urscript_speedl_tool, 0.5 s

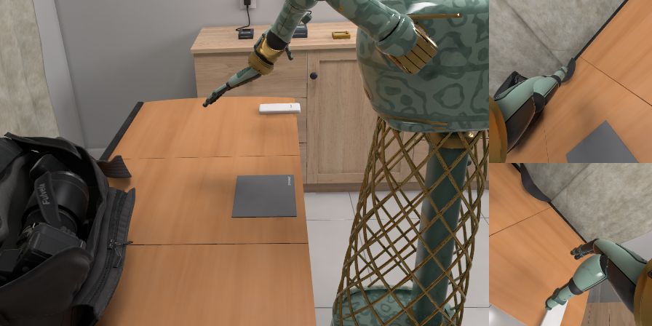R 67 429 1526, 0 100 0, -100 0 9, 81, tips 13 -10 103, 18 89 104, 3 90 105. L -32 467 1217, 0 100 0, 100 0 -7, 23, tips 48 -87 62, 22 -117 85, 3 -128 86. Camera 656, -2 45 89, 100 5 0

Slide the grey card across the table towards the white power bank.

speedl(in_tool([-0.062, -0.002, 0.054, -0.01, 0.00, 0.61]), a=5) # right
rq_move(0) # right
set_thumb([0.000, 0.000, 0.000]) # right
set_index([0.000, 0.000, 0.000]) # right
set_middle([0.000, 0.000, 0.000]) # right
speedl(in_tool([-0.108, 0.025, 0.070, 0.08, -0.01, 0.38]), a=5) # left
rq_move(179) # left
set_thumb([0.000, 0.000, 0.000]) # left
set_index([0.001, -0.002, -0.001]) # left
set_middle([0.000, 0.000, 0.000]) # left
